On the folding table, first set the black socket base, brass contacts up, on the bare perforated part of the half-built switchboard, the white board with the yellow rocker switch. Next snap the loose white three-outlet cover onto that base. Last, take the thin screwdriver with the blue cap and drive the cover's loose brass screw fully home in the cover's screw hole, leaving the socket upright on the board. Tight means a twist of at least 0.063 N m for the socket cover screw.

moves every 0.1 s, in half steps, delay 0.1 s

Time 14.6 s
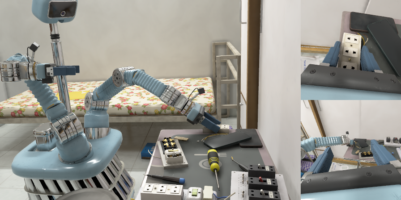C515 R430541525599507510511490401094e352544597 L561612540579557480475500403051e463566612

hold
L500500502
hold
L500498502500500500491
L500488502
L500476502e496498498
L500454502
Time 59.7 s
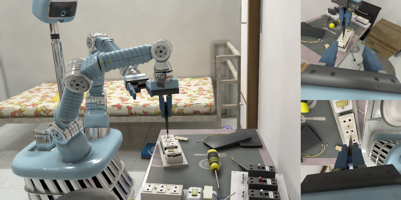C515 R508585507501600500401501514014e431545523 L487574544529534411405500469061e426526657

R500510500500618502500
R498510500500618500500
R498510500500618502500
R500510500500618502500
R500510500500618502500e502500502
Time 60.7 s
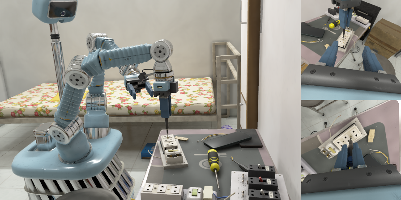C515 R508585507501600500553500585014e432542528 L487574544529534411405500469061e426526657

R500510502500618502500
R498510500502616500500
R498510500502616500500
R498510500502618500500
R500510502500618502500
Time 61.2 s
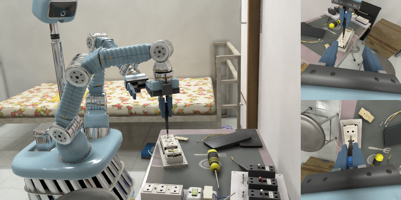C515 R508585507501600500600499502014e432541530 L487574544529534411405500469061e426526657

R500510502500618502500
R500510502500618502500
R498510502500618500500
R498510502500618500500
R500510500502618500500e502500502
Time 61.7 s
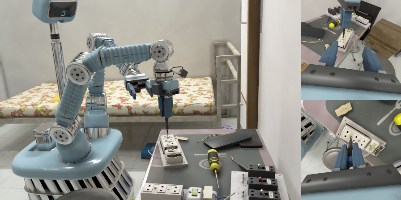C515 R508585507501600499555499417014e433540533 L487574544529534411405500469061e426526657

R500510500502608502500e504502500
R500510500500572502500
R500510502500532502500
hold
R498510500500504500500
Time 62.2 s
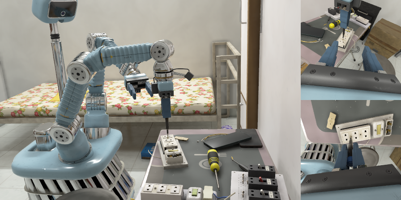C515 R508585507500600500508500400014e433540533 L487574544529534411405500469061e426526657

hold
hold
hold
R500500502
R500492502500494502500
R500488502500458500500
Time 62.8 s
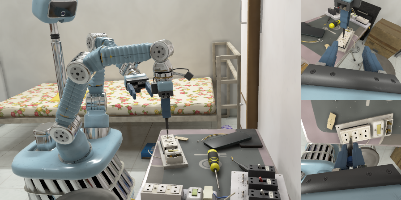C515 R508585507500600500507500400014e434540533 L488574544529534411405500469061e426526657

R498488500500416500500
R498492500500392500500
R498498502500388500500
R498498504500386500500
R498496502500386500500
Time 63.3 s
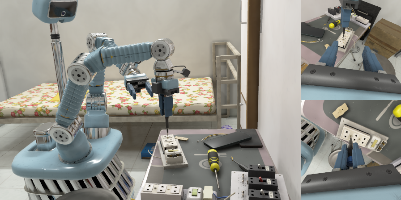C515 R508584507500600500575500434014e433541532 L488574544529534411405500469061e426526658

R500496502500384500500
R500496500500386500500
R500496502500386500500
R498496502500386500500
R498498502500384500500
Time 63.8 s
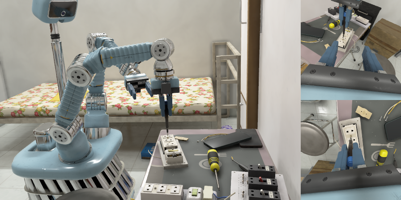C515 R508584507500600500596500526014e433541530 L488574544529534411405500469061e426526658

R498498500500384500500
R500496502500386500500e501510484
R500496502500386500500
R498496502500386500500
R498496502500386500500
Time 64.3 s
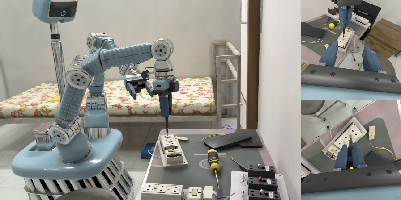C515 R508584507500600500539500592014e433543527 L488574544529534411405500469061e426526658

R498496502500386500500
R500498502500386500500
R500498502500386500500
R498498502500386500500
R498496502500384500500
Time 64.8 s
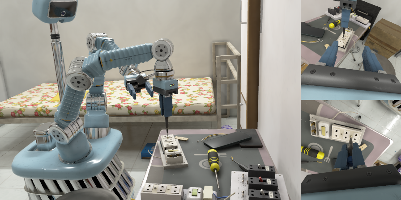C515 R508584507500600500437500577014e432544525 L488574544529534411405500469061e426526658

R498496502500384500500
R500496502500384500500
R498496502500386498500
R498496502500388498500e499510484
R498496502500386500500
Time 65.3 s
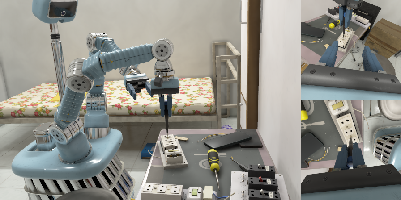C515 R508584507500600500401500489014e432546522 L488574544529534411405500469061e426526658

R500498500500386500500
R498498502500392500500
R498506502500430500500
R498512502500478500500
R500510500500538500500
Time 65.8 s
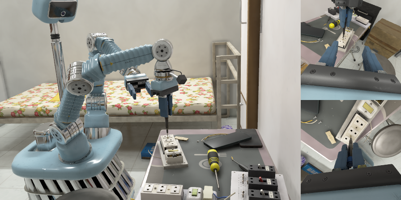C515 R508585507500600500439500421014e432547520 L488574544529534411405500469061e426526658

R500508500500584500500
R500508500500610500500
R500508502500616500500
R500508502500618502500
R500508502500618502500
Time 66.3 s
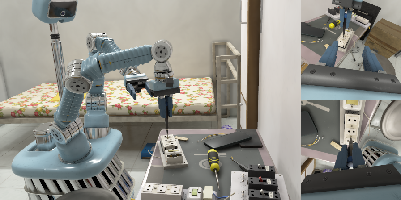C515 R508585507501600500401501484014e432545523 L487574544529534411405500469061e426526657

R500508500500618502500
R500508500500618500500
R500508500500618500500
R498508500500618502500
R500508500500616502500e502500502
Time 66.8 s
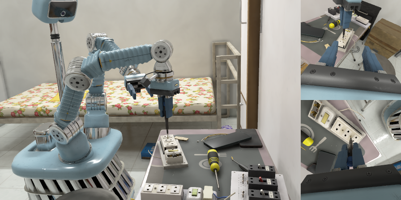C515 R508585507501600500426500568014e432544525 L487574544529534411405500469061e426526657

R500508500500618502500
R498508500500618502500
R498508502500618500500
R498508502500618500500
R500508502500618502500
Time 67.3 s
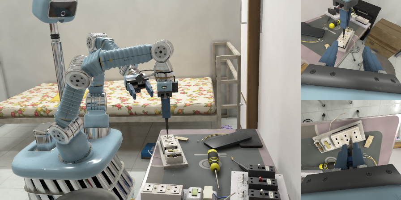C515 R508585507501600500526500597014e432542527 L487574544529534411405500469061e426526657

R500508500502616502500
R498508500500616502500
R498508502500618500500
R498508502500618500500
R498508502500618500500
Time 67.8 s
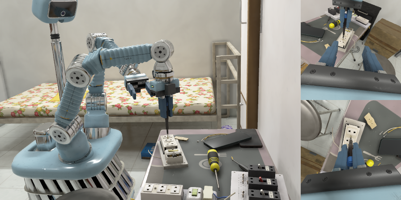C515 R508585507501600500595500531014e432541530 L487574544529534411405500469061e426526657

R500508502502616502500
R500508502502616502500
R500508502502618500500
R500508502500618500500e500500502
R500508502500616500500
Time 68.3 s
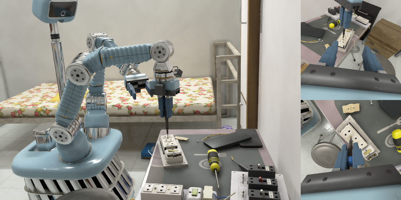C515 R508585507500600500577500437014e433540532 L487574544529534411405500469061e426526657

R500508502500616500500
R500508502500610500500
R500508500500574500500
hold
hold
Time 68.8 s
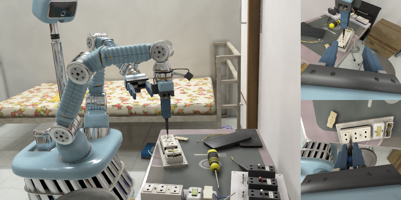C515 R508585507500600500510500401014e433540533 L487574544529534411405500469061e426526657

hold
R500500502
R500492502500494500500
R500488502500458500500
R498488502500418500500
R498494502500392500500
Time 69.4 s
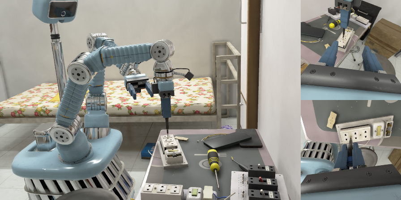C515 R508584507500600500526500403014e433540533 L488574544529534411405500469061e426526658

R498496500500388500500
R500496502500386500500
R500496502500386500500
R498498502500386500500
R498498500500386500500
